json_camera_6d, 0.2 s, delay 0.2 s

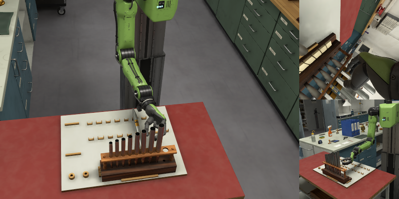R 9 155 1435, -30 72 -62, 93 35 -5, 25, tips 15 27 124, 24 67 125, 6 67 125, -10 40 66. Base. Camera 2167, 6 -73 -68
{"arm": {"position": [0.009, 0.155, 1.435], "rotation": [-0.185, 0.595, 0.782, 0.935, 0.352, -0.047], "gripper": 0.025, "thumb": [0.015, 0.027, 0.124], "index": [0.024, 0.067, 0.125], "middle": [0.006, 0.067, 0.125], "ring": [-0.010, 0.040, 0.066]}, "base": [0.000, 0.000, 0.000]}

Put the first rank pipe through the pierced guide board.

{"arm": {"position": [0.014, 0.166, 1.467], "rotation": [-0.242, 0.349, 0.905, 0.907, 0.414, 0.083], "gripper": 0.025, "thumb": [0.015, 0.027, 0.124], "index": [0.024, 0.066, 0.125], "middle": [0.006, 0.068, 0.125], "ring": [-0.010, 0.039, 0.066]}, "base": [0.000, 0.000, 0.000]}
